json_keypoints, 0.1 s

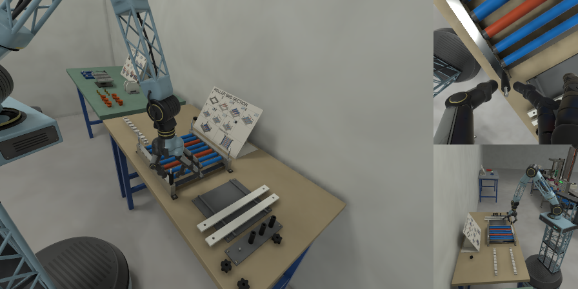R 384 -395 964, 4 -6 -100, 57 -82 7, 31, tips 0 -28 176, 30 116 164, 0 26 178, -30 117 163. Base. Camera -107 -816 1519, 76 37 -53, 49 -87 10
{"arm": {"points": [379.2, -388.0, 1083.5, 369.5, -373.9, 962.0, 398.7, -415.4, 965.6], "thumb": [0.0, -28.4, 175.6], "index": [30.3, 116.4, 163.7], "middle": [0.0, 25.8, 177.9], "ring": [-30.3, 117.4, 162.9]}, "base": [0.0, 0.0, 0.000]}

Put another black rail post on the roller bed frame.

{"arm": {"points": [378.0, -387.3, 1106.3, 368.0, -372.8, 984.8, 397.8, -415.2, 988.4], "thumb": [0.0, -28.9, 176.1], "index": [30.3, 123.3, 158.3], "middle": [0.0, 26.4, 177.9], "ring": [-30.3, 124.3, 157.7]}}
